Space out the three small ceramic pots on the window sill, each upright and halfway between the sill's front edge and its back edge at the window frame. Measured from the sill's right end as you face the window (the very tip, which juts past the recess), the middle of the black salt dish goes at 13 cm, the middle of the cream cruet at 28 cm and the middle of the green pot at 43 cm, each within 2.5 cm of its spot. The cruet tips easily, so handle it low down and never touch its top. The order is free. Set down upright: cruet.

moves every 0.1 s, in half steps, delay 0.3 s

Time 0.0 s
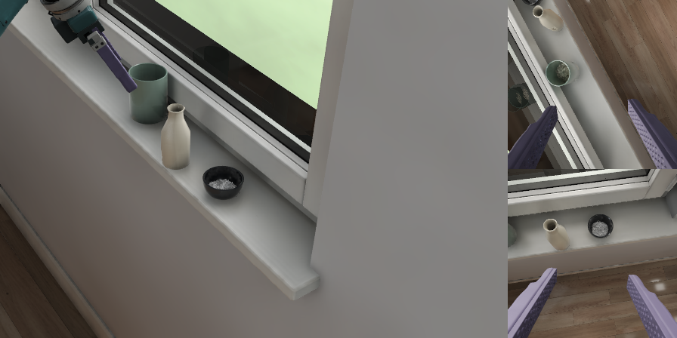C537 R460641498543587523542504409080e404614444 L417616580521597487405517475080e363581616

hold
R500502500 L500504500
R500510500e500512500 L500512500e500512500
R500522500e500524500 L500522500e500522500
R500534500e500534500 L500532500e500534500
R500542500e498540499 L500542500e500540500
R500552500e496546500 L500552500e499548502
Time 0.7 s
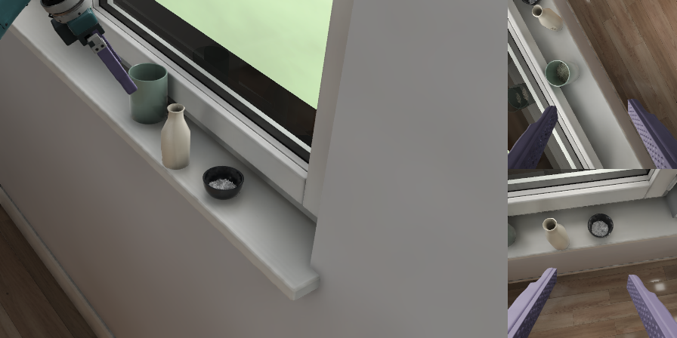C537 R460643498543587524542504409080e404615444 L417618580521597487405517475080e363582616

R500550500e497546501 L500550500e499548502
R500548500e497544501 L500546500e500546500
R500544500e498542499 L500544500e500542500
R500544500e500542500 L500544500e500542500
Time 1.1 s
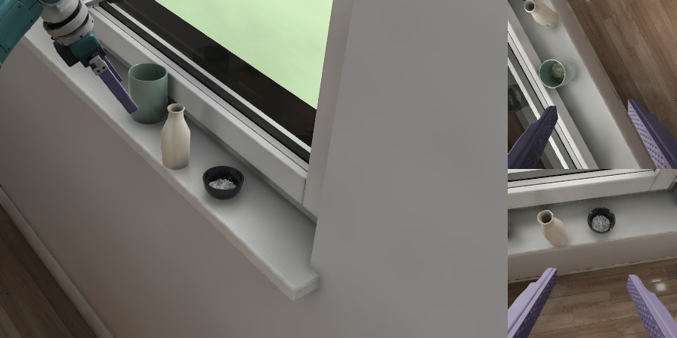C537 R460653498543587524542504409080e404623444 L417628581520597487405517475080e363590617

R500540500e502542501 L500540500e500542500
R500540500e500542500 L500540500e500542500
R500538500e500540500 L500540500e500540500
R500538500e500540500 L500540500e500538500
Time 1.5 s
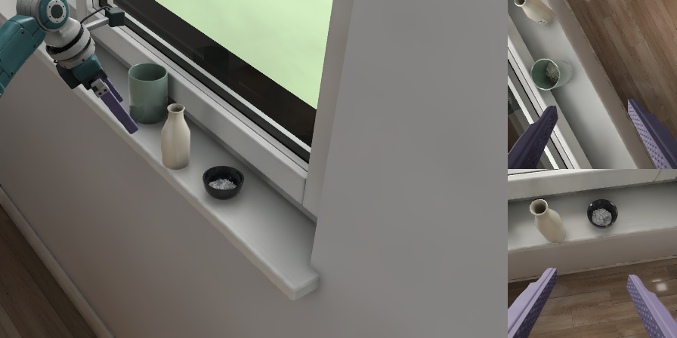C537 R460662498543587524542504409080e403632444 L417637581520597487405517475080e362599617

R500538500e500538500 L500536500e500538500
R500540500e500538500 L500538500e500538500
R500538500e501540498 L500538500e500538500
R500542500e500542500 L500542500e500542500
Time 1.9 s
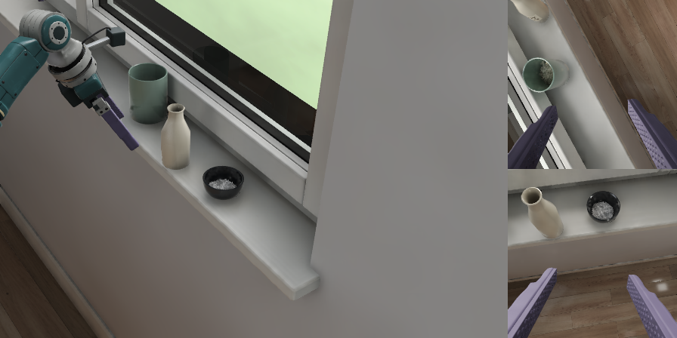C537 R460670498543587524542504409080e403641444 L417646580520597487405517475080e362608617

R500540500e500540500 L500540500e500542500
R500540500e500540500 L500540500e500540500
R500538500e500540500 L500538500e500538500
R500538500e500540500 L500538500e500538500
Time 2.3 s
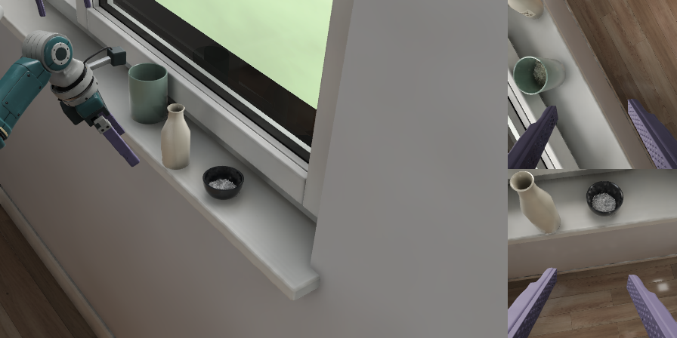C537 R460679498543587524542504409080e403649444 L417654581520597487405517475080e362616617

R500536500e501538498 L500536500e500538500
R500532500e506538499 L500532500e501536498
R500524500e507532500 L500524500e501528498
R500512500 L500512500e500512500
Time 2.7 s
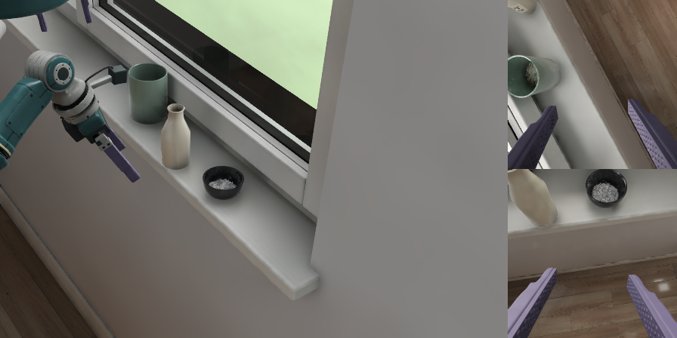C537 R460687498543587524542504409080e403658444 L417662581521597487405517475080e363625617

Le500504500
hold
hold
hold
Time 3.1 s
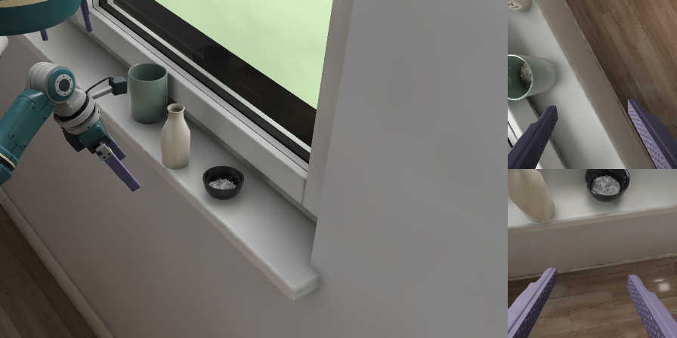C537 R460691498543587524542504409080e404664444 L417666580521597487405517475080e363630616

hold
Re500514507
Re501524514
R502500501500500500460e502526520
R512502507498494499460e512510515
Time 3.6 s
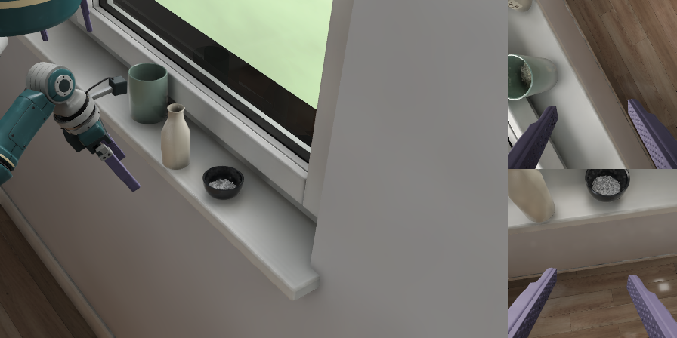C537 R460691498543587523542504409080e404664444 L417666581521597487405517475080e363630616

R529504518494488499460e530490504
R549508530490478496500
R566508541490470494460
R573510545488468493464
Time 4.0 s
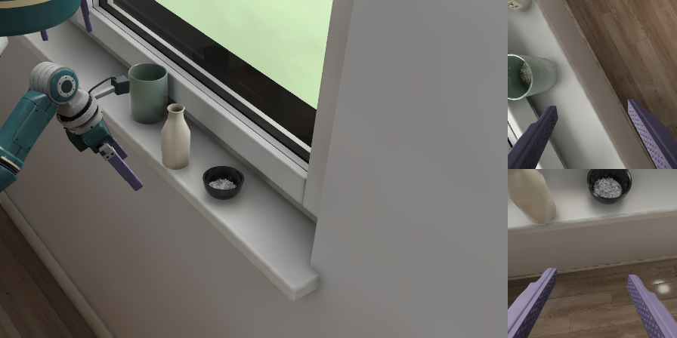C537 R462692499543587524544503410080e405668447 L417666581521597487405517475080e363630616

R575508546488466493500
R571508541488468493500e559456527
R567508536490472494500e549494546
R560506537491474495500
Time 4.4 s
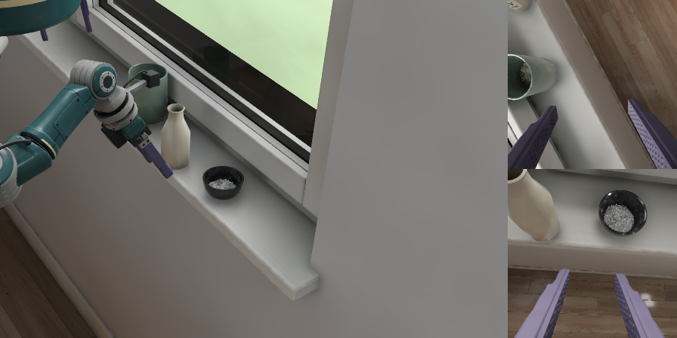C537 R476694507541588525562493422046e418659449 L417666581521597487405517475080e363631616

R547504534493478496500
R533504523496484495500
hold
hold
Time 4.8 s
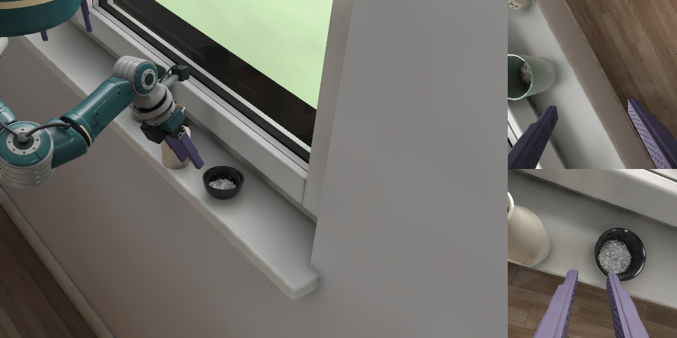C537 R489695515539589526576486436032e429655458 L417666581521597487405517475080e363631616

hold
R507516507500500500500
R514532511
R518542513
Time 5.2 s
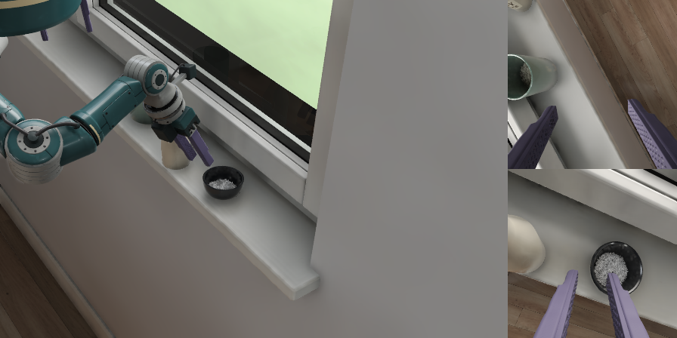C537 R492696517539588527579484440032e432657462 L417666581521597487405517475080e363631616

R519542512
R516536512
R511528509498500499500
R507514504
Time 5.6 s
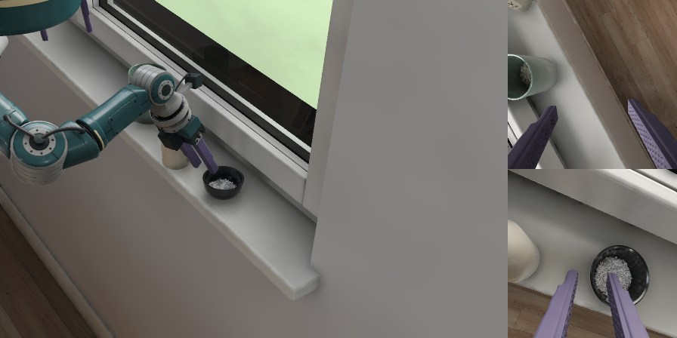C537 R495702519538588527579484440032e432659465 L417666581520597487405517475080e363631616

hold
hold
R500500500500500500468
hold
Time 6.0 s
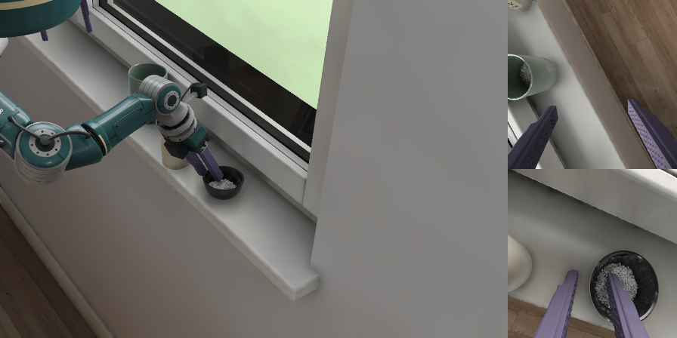C537 R497707520539589526579483441032e432662468 L417666581521597487405517475080e363631616

hold
hold
hold
hold
hold
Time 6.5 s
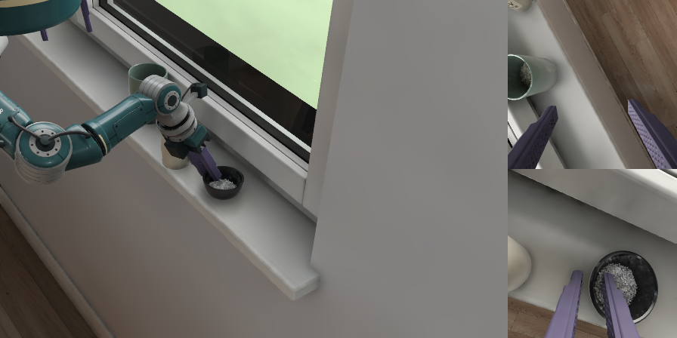C537 R497707520539589526579483441017e432662468 L417666581521597487405517475080e363631616

hold
hold
hold
R512486488500502500500
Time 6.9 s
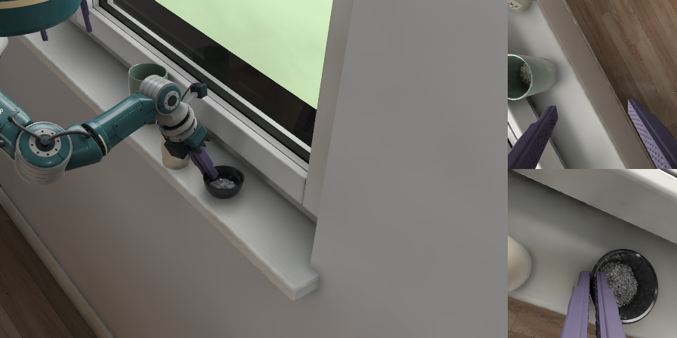C537 R497707520538589526579483441006e432662468 L417666581521597487405517475080e363631616

R527472475500506500500
R545474457500518500500
R555486445501530498500
R563494435501538498500
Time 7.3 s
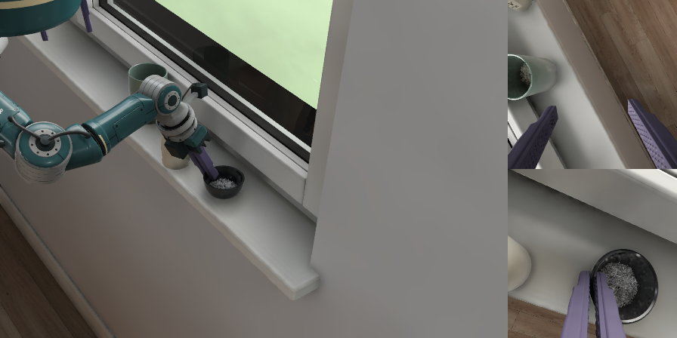C537 R497706520538589526578483440006e433661468 L417666581520597487405517475080e363631616

R567496433498538499500
R567500433498536499500
R566504435499532497500
R553508448499520497500
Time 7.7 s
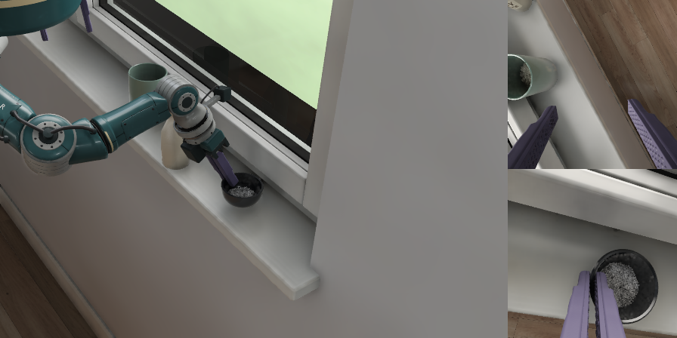C537 R508703509543588519566484426006e435658470 L417666581521597487405517475080e363631616

R536510464
R520506479
hold
hold
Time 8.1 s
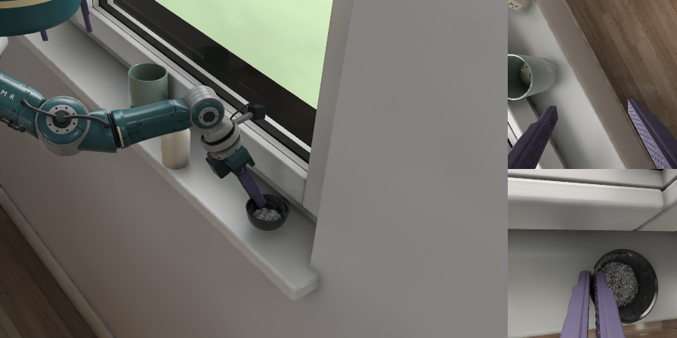C537 R521704496545589510549485414006e440654478 L417666581521597487405517475080e363631616

hold
hold
hold
hold
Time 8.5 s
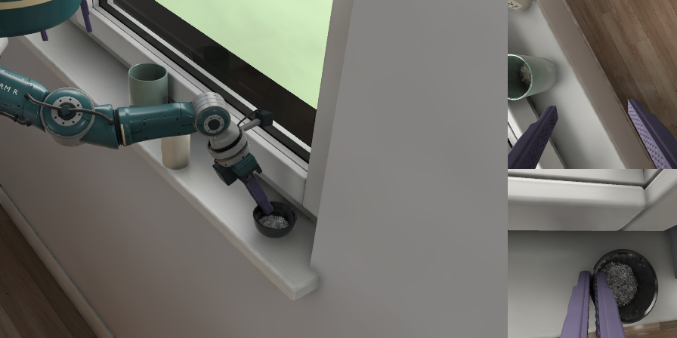C537 R524704493546588509548484414006e441652480 L417666581521597487405517475080e363631616

R500508500497502501500
R500516500
R502514501
R503508499500500500526
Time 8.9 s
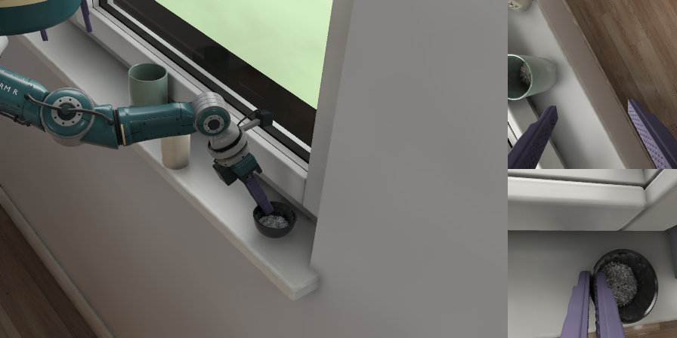C537 R524705493546588509548483414006e441652480 L417666581520597487405517475080e363631616

R502502501
hold
hold
hold
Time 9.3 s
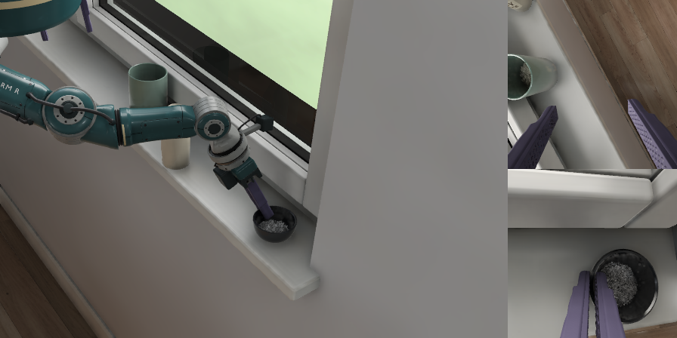C537 R524707493546589508547483414007e441652482 L417666581521597487405517475080e363631616

hold
hold
hold
R489480498
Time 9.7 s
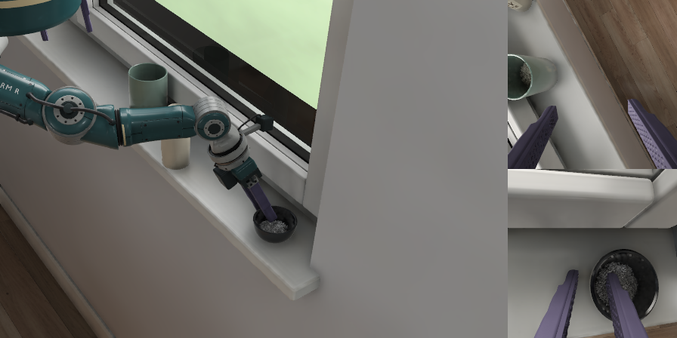C537 R524707493546589508547483414032e441652482 L417666581521597487405517475080e363631616

R478460498500500500540
R460456504504498498540
R446460516508494495540e467516428
R434468523510490495540e462508425
R430482534513486494540e457498424
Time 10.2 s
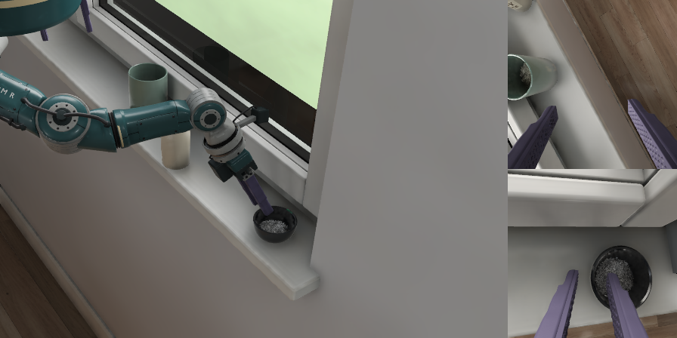C537 R521702493546588508547483414032e440653477 L417666581521597487405517475080e363631616

R424498543516484493536e454488425
R420504550519484493500e455486435
R421504552519482493500e452506452
R421502552519482493500e447540472
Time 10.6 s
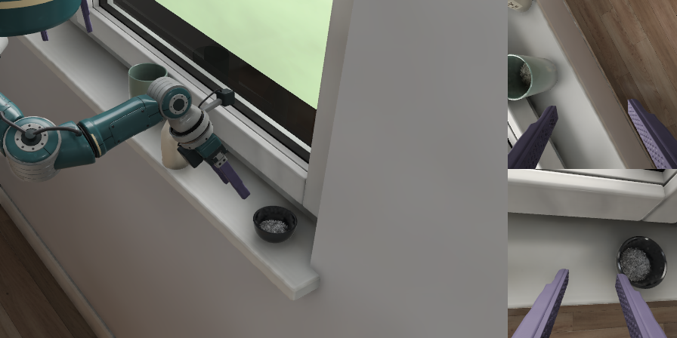C537 R507696499550585518553486416058e432655461 L417666581520597487405517475080e363631616

R414502553522482490500e435558479
R408502554523482489500e426558483
R404502556522480488500
R410500555521482489500
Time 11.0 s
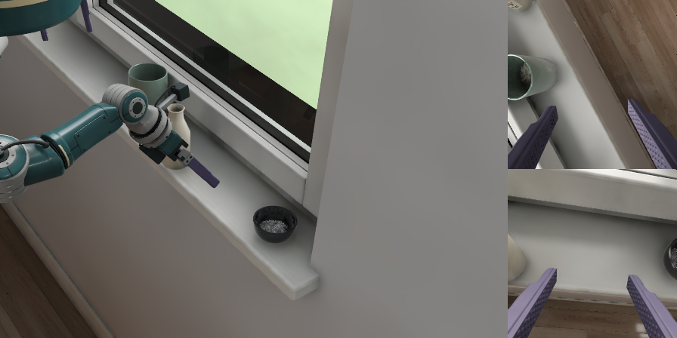C537 R491697510552578535562493422080e422657451 L417666581520597487405517475080e363631616

R427500542517486492500
R449500530513490494500
R474500515507494497500
R492500505
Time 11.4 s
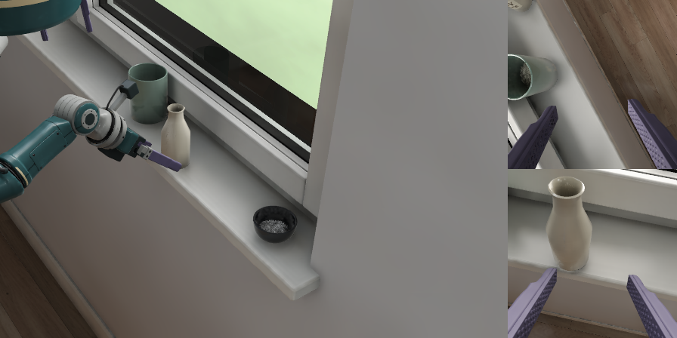C537 R471697521553567553572499430080e406668448 L417666581520597487405517475080e363630616

hold
hold
R512510515
R526518530
R540524546
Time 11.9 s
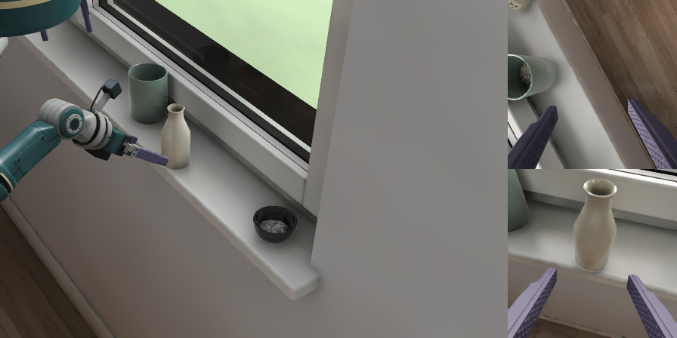C537 R466697524552563557574500433080e400671447 L417666581520597487405517475080e363631616

R546528552501498498500
R544528551
R537524544
R528518534
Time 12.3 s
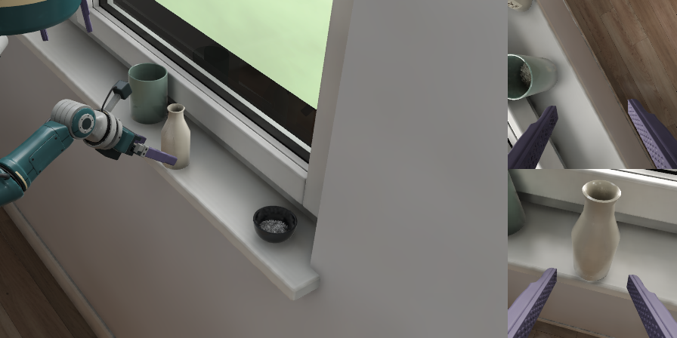C537 R471700529552563557574500433080e406673452 L417666581521597487405517475080e363631616

R520514524
R512508512
R504502505
hold
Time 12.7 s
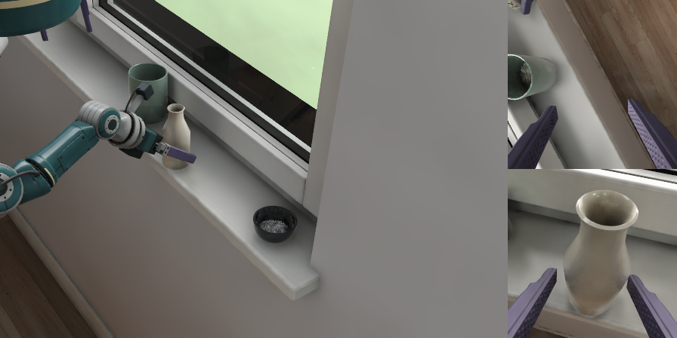C537 R479705538552563558575500433080e413677461 L417666581521597487405517475080e363630616

R500500500500500500465
hold
hold
hold
hold
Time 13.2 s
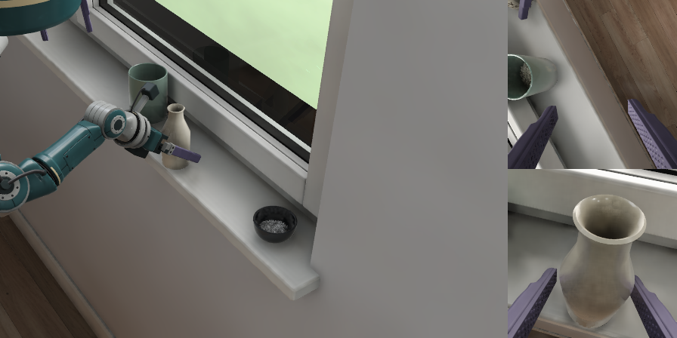C537 R481706540552563558575500433080e414677463 L417666581521597487405517475080e363631616

hold
hold
hold
hold
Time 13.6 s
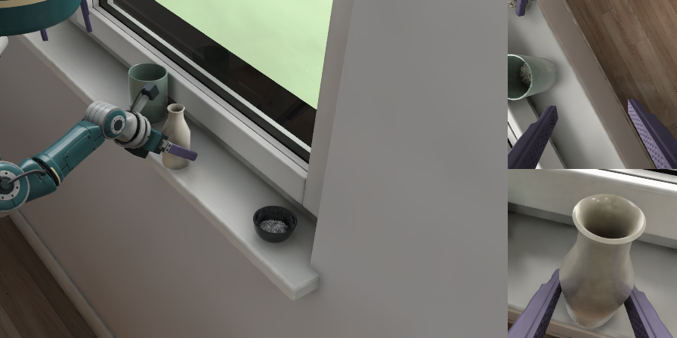C537 R481706540552563558575500433057e414677463 L417666581521597487405517475080e363631616

hold
R508488491
R520476482500504500500
R543474465500510500500
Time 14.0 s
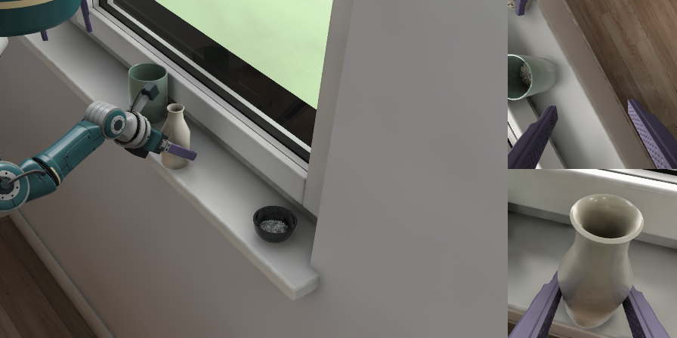C537 R481706540552563558575500433057e414677463 L417666581521597487405517475080e363631616

R560482452500516500500
R572488441500520500500
R575494436500522500500
R571500438501520498500
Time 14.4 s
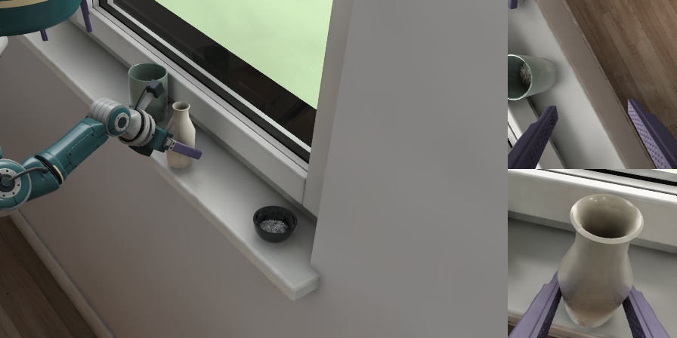C537 R485703536554563556572500431057e416675462 L417666581521597487405517475080e363631616

R563504447501514498500
R547508461498508499500
R533508473498504499500
R516504486
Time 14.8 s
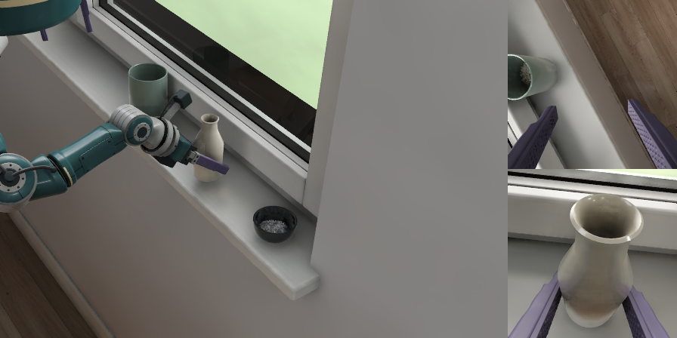C537 R500702524561563549562501422057e420672462 L417666581521597487405517475080e363631616

hold
hold
hold
R502506501
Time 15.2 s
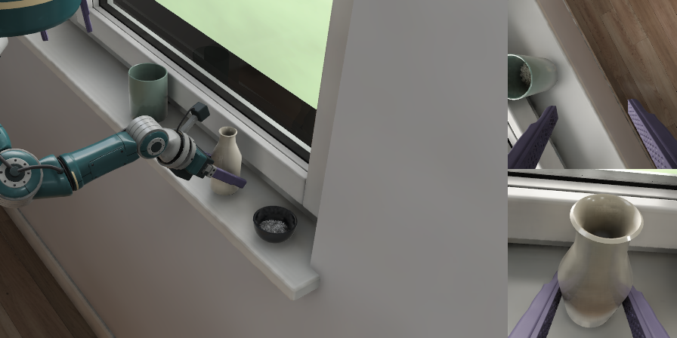C537 R508704518563563546559500419057e422670462 L417666581521597487405517475080e363631616

R502512501
R502512501
R500508500
hold
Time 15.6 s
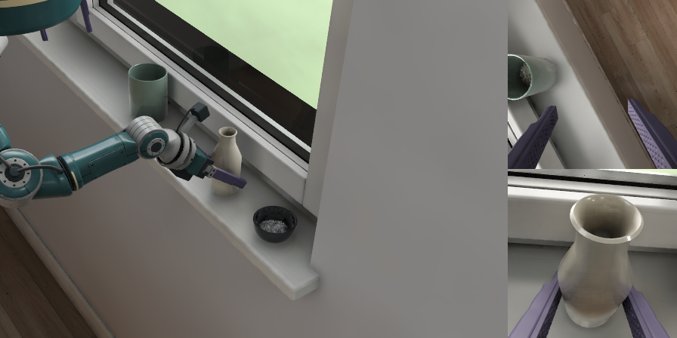C537 R508704517563563546559500419057e422671462 L417666581520597487405517475080e363631616

R500502500500500500523
hold
hold
hold
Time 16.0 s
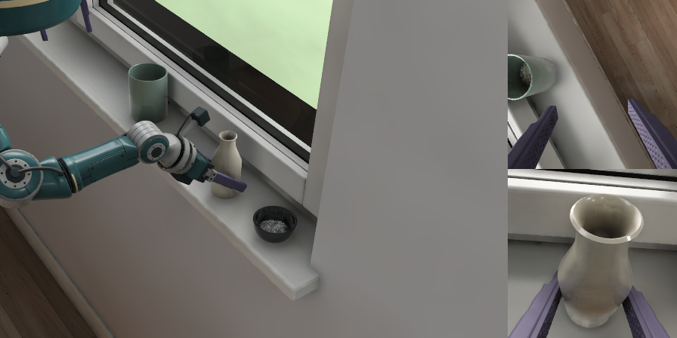C537 R508706518563563546559500419057e422671463 L417666581520597487405517475080e363631616

hold
hold
hold
hold
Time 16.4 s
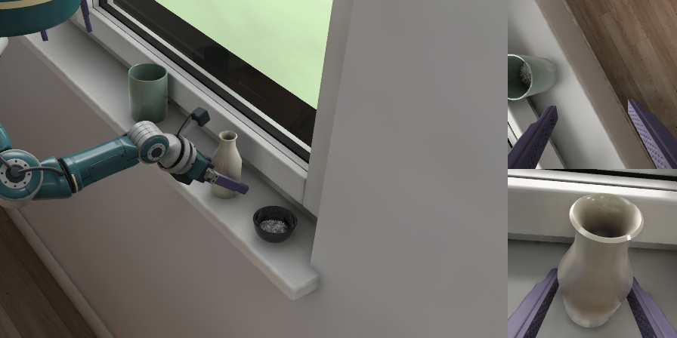C537 R508706518563563546559500419075e422671463 L417666581521597487405517475080e363631616

R484492488
R466482475
R442472460
R427464462499500502460
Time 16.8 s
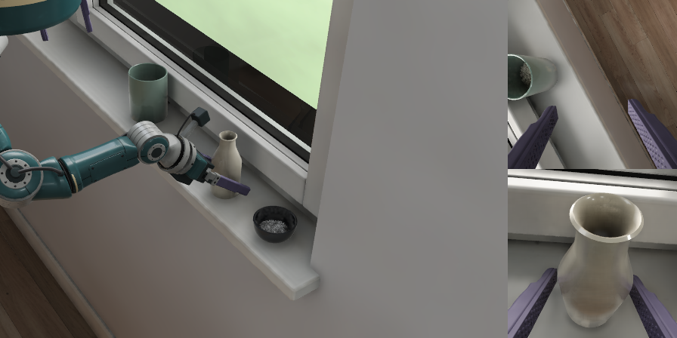C537 R508706518563563546559500419080e422671463 L417666581521597487405517475080e363631616

R422460497496498507460
R428458540493498512460
R441460574491498515500
R450466589489498514500
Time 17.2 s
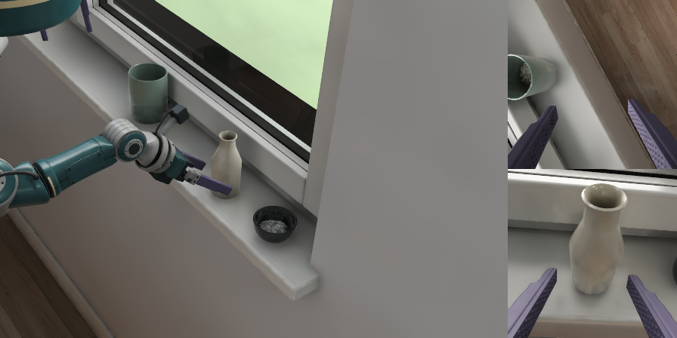C537 R497701511563563546559500419080e413669452 L417666581520597487405517475080e363631616

R457470593489498514464
R458470592491498515500
R457470593491498515500
R455468597491498515500
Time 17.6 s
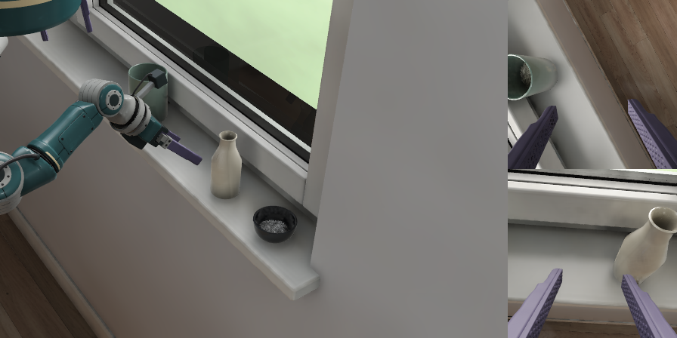C537 R484693524556571542560500420063e419666455 L417666580521597487405517475080e363631616

R454468598491496515500e550486617
R455466597491496515500e546462605
R458468592491498515500e539444597
R458468587492498514500e529438590
